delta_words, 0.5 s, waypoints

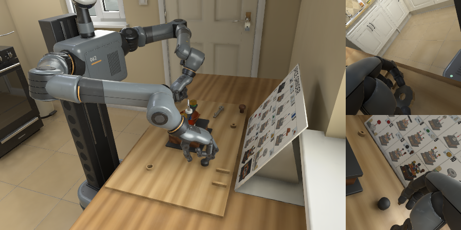R 45 533 618, 0 100 0, 99 0 15, 39, tips 17 19 123, 26 75 124, 6 74 124, -13 40 66. L -16 575 1064, 0 100 1, 78 -1 63, 20, tips 17 -21 108, 26 -71 109, 6 -44 65, -13 -41 58. Base. Camera 610, -3 52 85, 100 7 0

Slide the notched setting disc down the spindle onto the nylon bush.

R right 1 down 1 close 1t500500500i500500500m500500500r500500500 L right 10 up 70 near 80 tipaway 0 close 15t502493498i499508497m500499498r500500500 B500500499
